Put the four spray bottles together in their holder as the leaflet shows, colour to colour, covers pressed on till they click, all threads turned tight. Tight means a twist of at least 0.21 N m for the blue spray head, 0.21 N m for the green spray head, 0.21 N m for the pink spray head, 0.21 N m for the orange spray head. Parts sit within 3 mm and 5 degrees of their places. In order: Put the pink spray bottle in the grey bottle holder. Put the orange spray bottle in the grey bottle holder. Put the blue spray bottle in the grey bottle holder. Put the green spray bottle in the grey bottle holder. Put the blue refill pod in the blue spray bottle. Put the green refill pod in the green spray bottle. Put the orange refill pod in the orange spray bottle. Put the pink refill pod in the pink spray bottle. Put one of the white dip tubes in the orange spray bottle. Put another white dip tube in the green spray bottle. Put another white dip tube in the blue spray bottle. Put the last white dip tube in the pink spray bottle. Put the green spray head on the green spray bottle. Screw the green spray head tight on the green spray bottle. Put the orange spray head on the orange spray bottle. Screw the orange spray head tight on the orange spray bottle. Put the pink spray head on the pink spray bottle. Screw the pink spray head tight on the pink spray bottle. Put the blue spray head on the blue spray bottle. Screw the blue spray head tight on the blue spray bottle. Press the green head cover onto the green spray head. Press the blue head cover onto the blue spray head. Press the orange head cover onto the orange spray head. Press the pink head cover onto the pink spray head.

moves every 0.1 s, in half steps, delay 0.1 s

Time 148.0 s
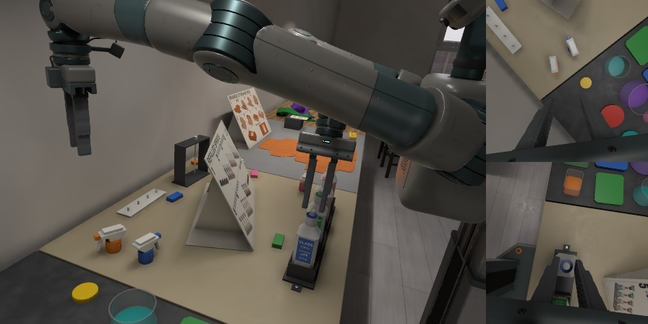C521 R549588422488594468407501536029e546500525 L419563415500600500563500422049e497502381

R459360567500522500500e563422582
R441378597500532500500e572438602
R423412626500542500500e574464616
R412440644500548500500
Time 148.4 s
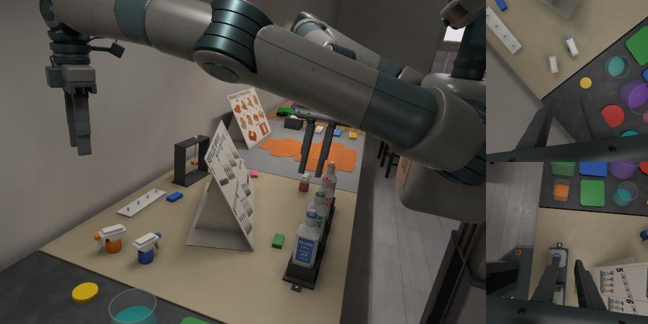C521 R542569432484594470412501547029e556489539 L419563415500600500563500422049e497502381

R405464654500552500500
R403476659500554500500
R403484659501554502500e564514594
R402488662501554502503e562514584
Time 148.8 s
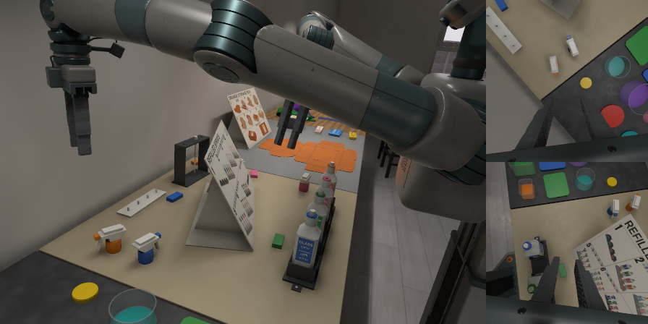C521 R527562455477594474428501569029e567490556 L419563416500600500563500422049e497502380

R403490661503554501500e557512572
R402494663503556501500e548518562
R402496663503556501500e542518552
R402500663501556502500e534522544
